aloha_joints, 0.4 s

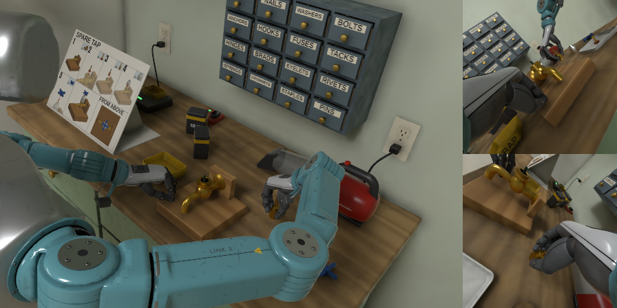R joints 88 38 -81 61 111 -65 -52, 610 -223 56, 0 1 -100, 38 92 0, 16, tips 14 31 124, 23 61 125, 6 64 126. L joints 51 33 -70 129 2 -66 57, 461 8 50, 42 -25 -88, -75 45 -48, 0, tips 14 -47 122, 20 -53 126, 4 -49 125. Torso joints 306. Base. Camera -94 -546 713, 69 47 -55, 61 -78 11
[0.884, 0.579, -1.214, 2.253, 0.027, -1.145, 1.000, 0.00, 0.014, -0.047, 0.122, 0.020, -0.053, 0.126, 0.004, -0.049, 0.125, 1.530, 0.665, -1.405, 1.061, 1.929, -1.127, -0.908, 0.17, 0.014, 0.031, 0.124, 0.023, 0.061, 0.125, 0.006, 0.064, 0.126, 0.306, 0.000, 0.000, 0.000]

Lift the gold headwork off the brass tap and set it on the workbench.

[0.879, 0.580, -1.218, 2.238, 0.031, -1.138, 1.002, 0.00, 0.017, -0.058, 0.117, 0.020, -0.038, 0.120, 0.004, -0.044, 0.123, 1.491, 0.655, -1.445, 1.019, 1.948, -1.059, -0.956, 0.02, 0.016, 0.047, 0.119, 0.022, 0.056, 0.123, 0.006, 0.053, 0.122, 0.305, 0.000, 0.000, 0.000]
